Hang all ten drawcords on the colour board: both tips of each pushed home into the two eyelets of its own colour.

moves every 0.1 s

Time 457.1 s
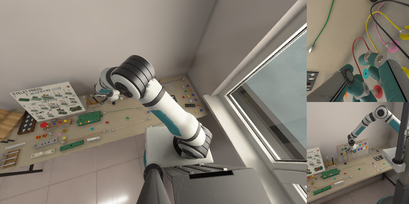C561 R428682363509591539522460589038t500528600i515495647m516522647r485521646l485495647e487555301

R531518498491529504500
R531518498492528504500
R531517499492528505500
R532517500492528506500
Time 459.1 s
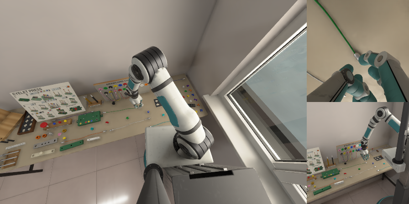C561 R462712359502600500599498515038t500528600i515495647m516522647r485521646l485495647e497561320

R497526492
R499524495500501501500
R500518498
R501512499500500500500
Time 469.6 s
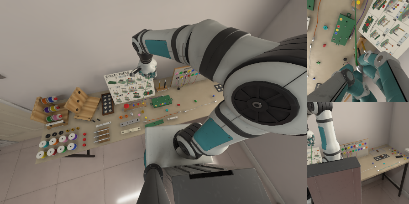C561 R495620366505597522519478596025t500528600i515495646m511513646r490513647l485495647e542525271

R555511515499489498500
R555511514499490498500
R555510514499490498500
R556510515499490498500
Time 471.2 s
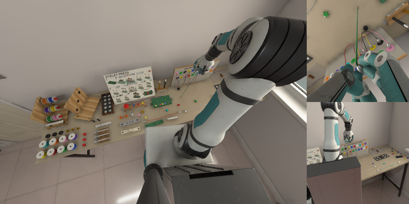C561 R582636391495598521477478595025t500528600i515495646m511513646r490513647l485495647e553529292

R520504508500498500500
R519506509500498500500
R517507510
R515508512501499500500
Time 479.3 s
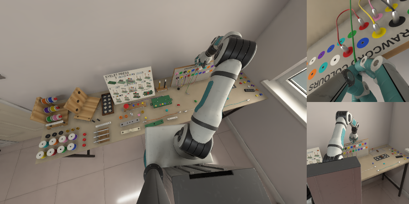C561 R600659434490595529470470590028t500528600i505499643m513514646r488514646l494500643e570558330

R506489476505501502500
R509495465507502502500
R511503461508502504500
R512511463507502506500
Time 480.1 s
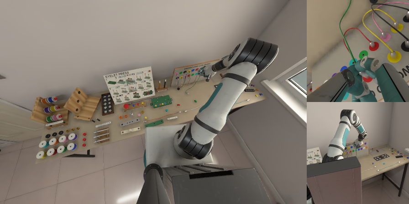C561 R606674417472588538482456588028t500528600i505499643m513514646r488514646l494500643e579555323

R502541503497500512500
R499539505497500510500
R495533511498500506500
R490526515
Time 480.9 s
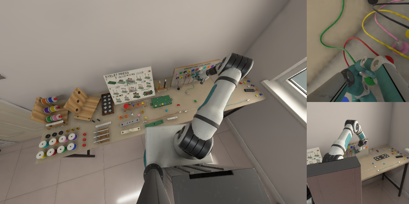C561 R602694426460585535488458590028t500528600i505499643m513514646r488514646l494500643e586577336

hold
hold
hold
hold
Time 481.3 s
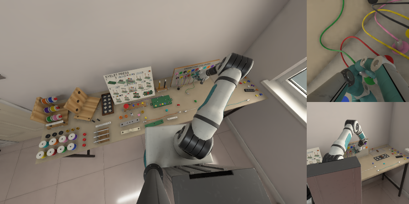C561 R602694426461585535488458590028t500528600i505499643m513514646r488514646l494500643e586577336

hold
hold
hold
hold
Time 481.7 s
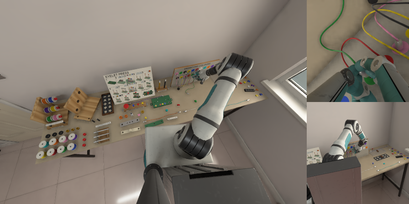C561 R602694426461585535488458590028t500528600i505499643m513514646r488514646l494500643e586577336

hold
hold
R499499501
R499500504500501499500
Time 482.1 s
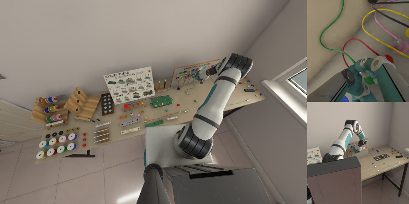C561 R602694427461585535488458590028t500528600i505499643m513514646r488514646l494500643e586577336

R498500504
R498499503
R498499503
R498499502
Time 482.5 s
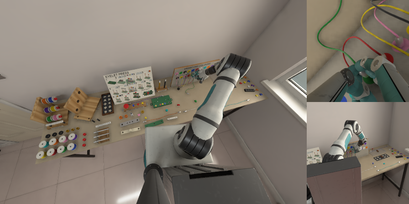C561 R602694429462585535488458590028t500528600i505499643m513514646r488514646l494500643e585578337

R498499502
R499498502501500500500
R499497503503501501500
R498497504505501501500m499504501r500503501
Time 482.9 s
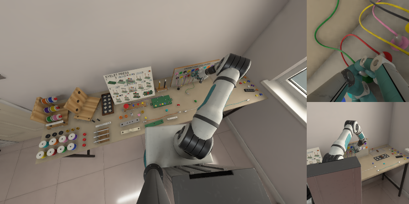C561 R601694430461584537489455589027t500528600i505498643m513513646r488514646l494499643e585578337

R498497504505502501500m497507501r500506502
R499497504505502501500m496510502r500508502
R499498504505502501500m495510501r501508502l516505488
R499499504505501501500m495506500r501504501
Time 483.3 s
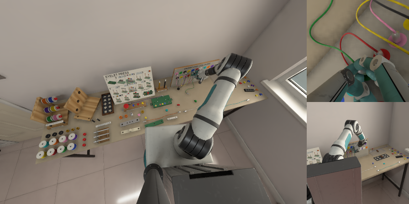C561 R601693431460581544492449586035t500528600i505496643m511522648r488521648l494497644e585577337

R499498504m495499499r500498499
R499498504
R499498504501501500500
hold
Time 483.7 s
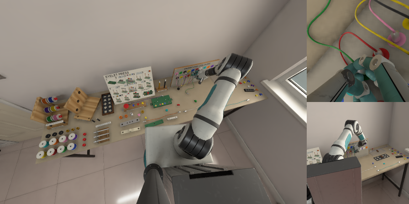C561 R601693431460580545492448585034t500528600i505495643m510521648r488519647l494496644e586577337

hold
hold
hold
hold
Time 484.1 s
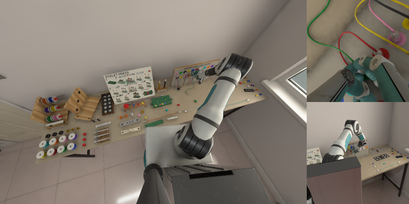C561 R601693431460580545493448585034t500528600i505495643m510521648r488519647l494496644e586577337

hold
Rm500500501r497502500
Rm500501500
Rm499500500
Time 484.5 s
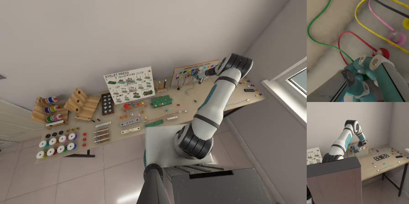C561 R601693431460580545493448585035t500528600i505495643m511521648r486520647l494496644e586577337

Rm499500499
Rm498500499
Rm497500499
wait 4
R498498506
R498498508
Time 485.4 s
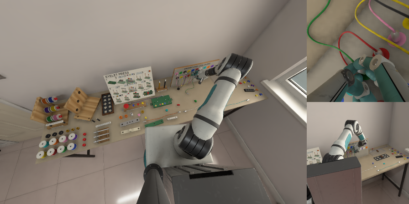C561 R601693431460580545493448585035t500528600i505495643m511521648r485520647l494496644e586577337

R497498509m499501500
R497498511m499502501r498504501
R497499511m498505501r497507501
R496500511m497509502r496512502
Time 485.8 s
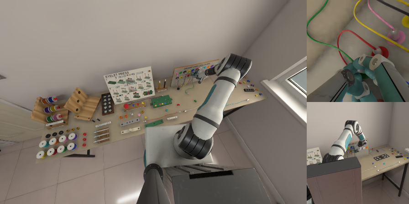C561 R601693433460579546493447585031t500528600i505494643m511517647r486516645l494495644e585578338

R496501511m496513502r495517503
R496501512m495517502r496520504
R496500512
R497499513
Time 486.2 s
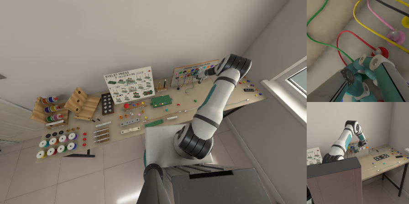C561 R600693433459579546493447584032t500528600i505495643m511519648r485518645l494496644e585578338

hold
hold
R499498505
R501498498500501499500
R501497498m500501500r500502502
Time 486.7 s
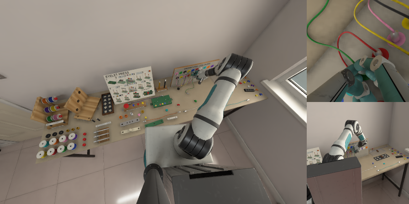C561 R601693431460579547494446584038t500528600i505498642m510523648r484523646l493499643e586577336

R501496501500500499500r500499502
Rm501494499r500496502
Rm500495498
Rm499495498r500499500
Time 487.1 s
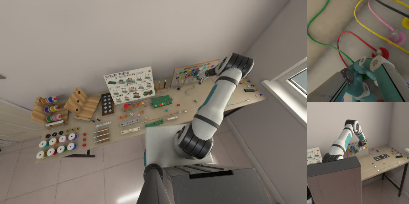C561 R601693431460579547493447584035t500528600i504497642m512520648r484520648l493499644e586576336

Ri488502491m500497498r500501499l513503492
Ri509497501m501501500r500502499l491497501
Rm502504501
Ri510498501m502508502l491497501
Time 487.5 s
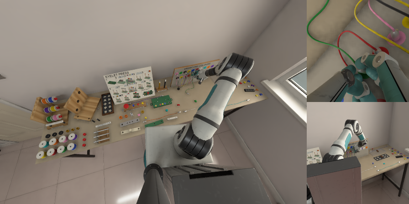C561 R601693431460579547493447584036t500528600i510495642m513520647r485520647l487497644e586576335

Ri509498503m501504501l492497502
Ri505499503m502502500l497499501
Ri502500502l500500501
hold
Ri499501500m502502500
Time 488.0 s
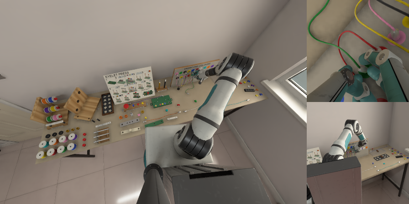C561 R601693431460579547493447584037t500528600i516494645m514521647r485521647l484495646e586576335

hold
Rm501503501
Rm500503502
R499499499m499503502
Rm498503502
R499499499m498502501
R501496492m497501500
R504492481m498500499
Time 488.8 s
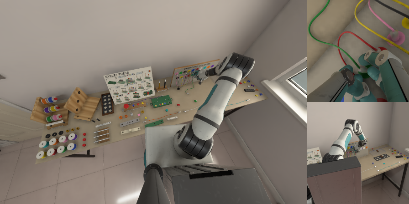C561 R601692429460579547493446584038t500528600i516494645m513524649r484521647l484495646e586575335

R506487473498505499500i500500501m501498498
R506483471496512498500m502498499
R503482477492518497500i500501501m503499499l501500501
R500484485489522497500
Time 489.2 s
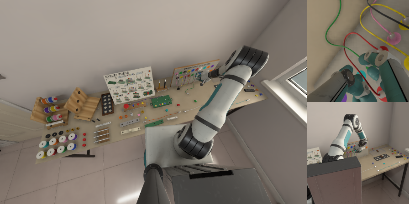C561 R604686419470583548506452587037t500528600i516494646m514521647r485521647l484495646e583563328

R498486491489524497500
R498487493489524498500
R500487493489523500500
R500489493490523501500
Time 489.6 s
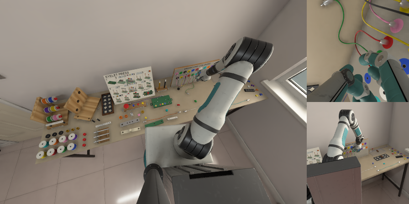C561 R605681415488591540537466587038t500528600i516495646m515522647r485521647l485495647e576554325

R501490493490523502500
R501491492489525503500
R503493490488527504500
R503498489489527505500
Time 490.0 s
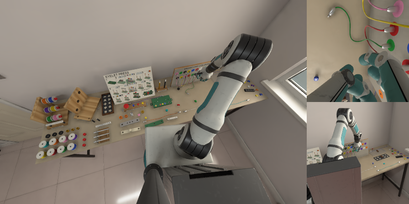C561 R606677412498596528567481571038t500528600i516495646m515522647r485521647l485495647e573552324

R502504488490527506500
R500510489490527508500
R497515491490527509500
R495519493491527510500
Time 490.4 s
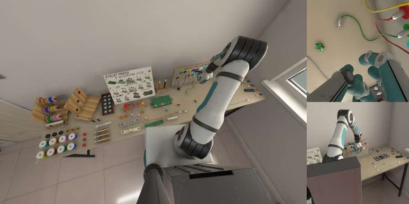C561 R606682407495599514592499540038t500528600i516495646m515522647r485521647l485495647e574556327

R493521494493527511500
R493522494494527511500
R493522494495527512500
R492523495497527513500
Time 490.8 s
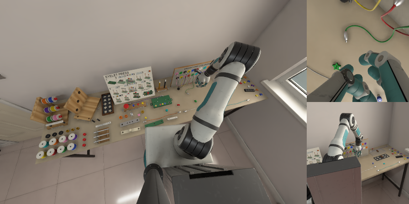C561 R603692405482598508598518499038t500528600i516495646m515522647r485521647l485495647e578563331

R493523495498527512500
R494522495499524511500
R494519495501521510500
R496514495501517508500
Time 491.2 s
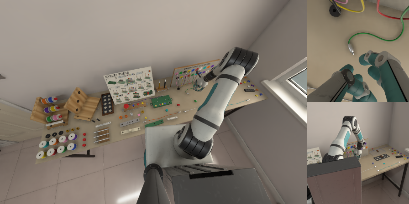C561 R599702403470594515587534464038t500528600i516495646m515522647r485521647l485495647e583569333

R497510496501512506500
R498505498501506503500
hold
hold
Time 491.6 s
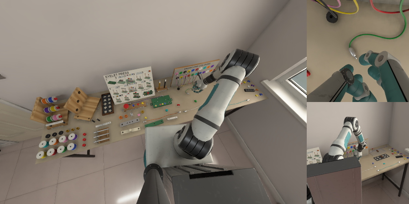C561 R599705403466592519580539454038t500528600i516495646m515522647r485521647l485495647e584570333

R491507498500502500500
R483515498500504500500
R478520499500505500500
R478522500501505500500
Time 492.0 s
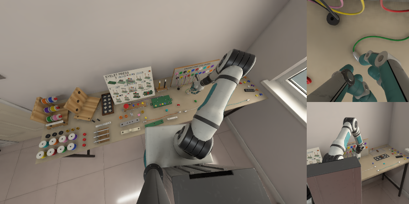C561 R593710402467592521578539450038t500528600i516495646m515522647r485521647l485495647e583572335

R482523501
R486522502500502500500
R491517503
R495512502
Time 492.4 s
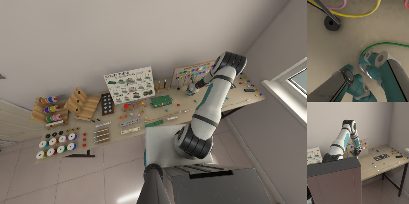C561 R587720403468592522576539447038t500528600i516495646m515522647r485521647l485495647e581578339

R498505501
hold
Rm501500500
hold
Rm494492500r506492500
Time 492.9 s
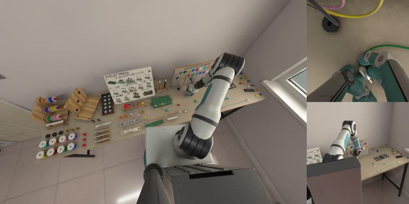C561 R586722404468592522576539447037t500528600i516495646m516521647r485521647l485495647e581579340

Rm494492500
Rr506492500
Rm495493498r507491498
Rm492493497r510491496
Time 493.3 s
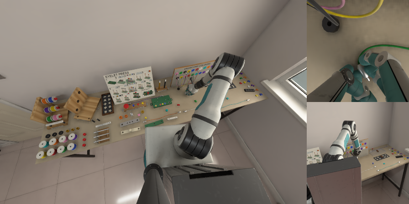C561 R586722404468592522576539447025t500528600i516495646m512513647r489512648l485495647e581579340

Rm489493496r512491494
Rm488495496r511496494
Rm487498495r510502495
Rm486501494r509509497
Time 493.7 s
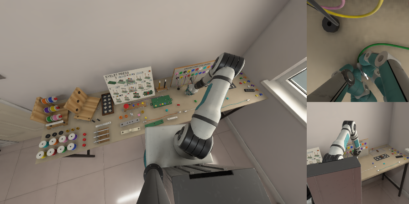C561 R586722404468592522576539447022t500528600i516495646m510511647r489509646l485495647e581579340

hold
hold
hold
hold
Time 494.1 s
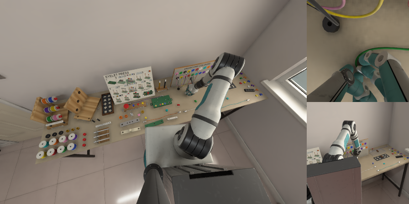C561 R586721404468592522576539447025t500528600i516495646m508511645r488517647l485495647e581579340

hold
R503491496
R506479492
R509466490500497500500
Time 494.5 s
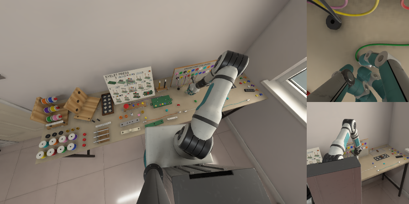C561 R588716402468592522576539448023t500528600i516495646m501509642r494520646l485495647e581575337

R509459490499493499500m508503504r496493500
R504459496498485497500
R497463502497476495500
R493467506497472494500
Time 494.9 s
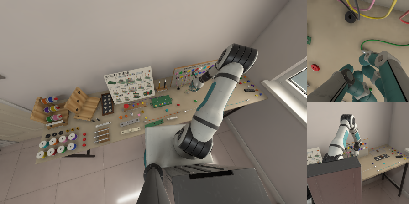C561 R589699401469594511589533469024t500528600i516495646m509512646r490513646l485495647e578565333

R492470507497471494500m501501501
R492471508498471493500
R491472507498471493500
R491471507499471493500
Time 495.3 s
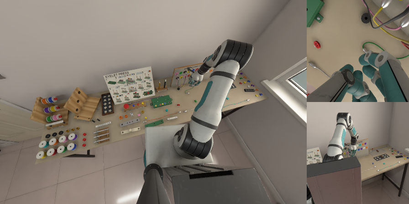C561 R586687404478597496597523511024t500528600i516495646m510513647r490513646l485495647e571561333

R492472506500471494500
R492472506501471494500
R491473507502471494500
R491473508503471494500
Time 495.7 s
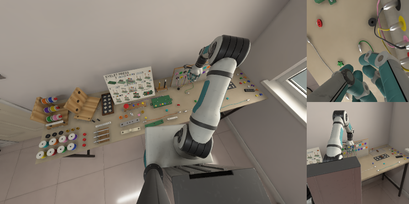C561 R582675407490599491584513552024t500528600i516495646m510513647r490513646l485495647e565557332

R490474508503472494500
R489475508504472495500
R488476508504471496500
R487477510505471496500
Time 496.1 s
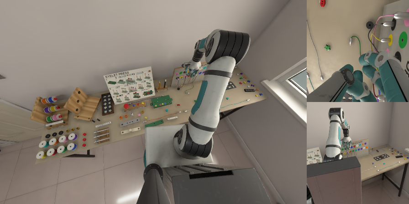C561 R578664411501600495554503584024t500528600i516495646m510513647r490513646l485495647e559551328

R486479511505471496500
R484481511505471498500
R484483511505471499500
R486485509505472500500
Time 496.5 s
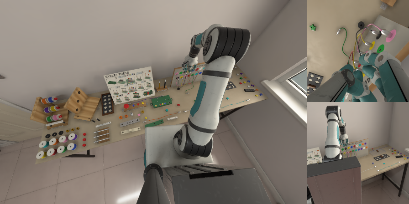C561 R571656417504600504513495599024t500528600i516495646m510513647r490513646l485495647e554547325

R488486506505473501500
R491489500504476502500
R494493496502479502500
R497496495501484502500
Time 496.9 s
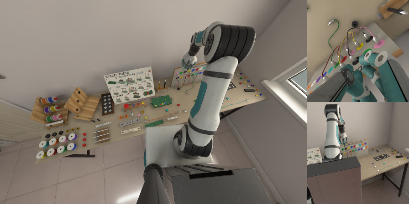C561 R567653417499600510478490597024t500528600i516495646m510513647r490513646l485495647e553544322

R499497495501489502500
R501498496500495501500
hold
hold
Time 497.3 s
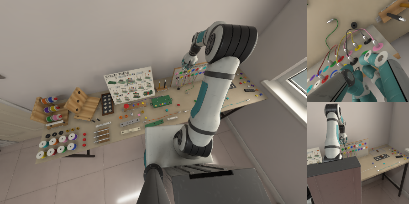C561 R567652416497599510472490595024t500528600i516495646m510513647r490513646l485495647e553543321

hold
hold
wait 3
Rm506508500r494508501
hold
